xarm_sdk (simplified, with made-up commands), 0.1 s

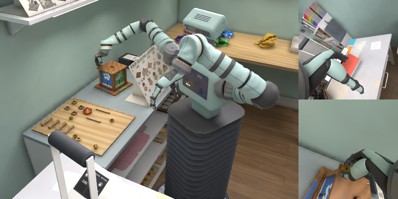R 279 -740 172, 0 1 -100, 8 -100 -1, 17, tips 12 25 104, 20 55 105, 5 55 105. L 470 260 512, 0 0 -100, -100 0 0, 81, tips 13 10 103, 18 -89 104, 3 -90 105. Base. Camera 952 886 1036, -46 -69 -55, -83 55 0
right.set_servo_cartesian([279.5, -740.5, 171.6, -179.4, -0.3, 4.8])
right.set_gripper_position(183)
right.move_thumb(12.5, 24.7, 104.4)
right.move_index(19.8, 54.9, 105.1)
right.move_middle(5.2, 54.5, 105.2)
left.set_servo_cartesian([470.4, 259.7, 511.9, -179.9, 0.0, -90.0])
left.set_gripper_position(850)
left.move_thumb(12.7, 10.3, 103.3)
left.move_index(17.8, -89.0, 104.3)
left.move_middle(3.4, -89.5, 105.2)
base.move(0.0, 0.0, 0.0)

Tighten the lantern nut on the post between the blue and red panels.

right.set_servo_cartesian([280.5, -740.9, 171.5, -180.0, 0.2, -20.7])
right.set_gripper_position(21)
right.move_thumb(14.6, 39.0, 100.1)
right.move_index(18.7, 48.3, 103.1)
right.move_middle(4.6, 47.2, 102.3)
left.set_servo_cartesian([470.5, 259.5, 511.9, -179.8, -0.1, -90.0])
base.move(-0.1, 0.0, 0.0)
